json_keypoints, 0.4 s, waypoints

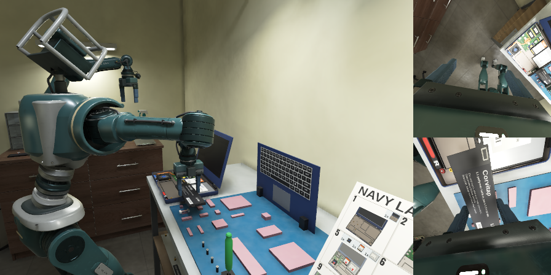R 332 -315 71, 0 -1 -100, 86 -50 1, 63. L 472 249 406, 0 0 -100, 0 -100 0, 110. Base. Camera -335 -930 490, 77 60 -21, 62 -79 -1
{"right": {"points": [331.0, -313.8, 191.4, 295.6, -293.7, 71.1, 367.5, -335.6, 71.7]}, "left": {"points": [471.7, 249.3, 526.0, 471.8, 184.4, 405.9, 471.6, 314.4, 406.0]}, "base": [0.0, 0.0, 0.000]}

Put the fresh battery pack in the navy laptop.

{"right": {"points": [381.5, -180.1, 177.1, 352.9, -162.8, 56.9, 411.9, -197.2, 57.3]}, "left": {"points": [471.7, 249.6, 526.2, 471.8, 184.6, 406.3, 471.6, 314.6, 406.2]}, "base": [-0.1, -0.1, 0.000]}
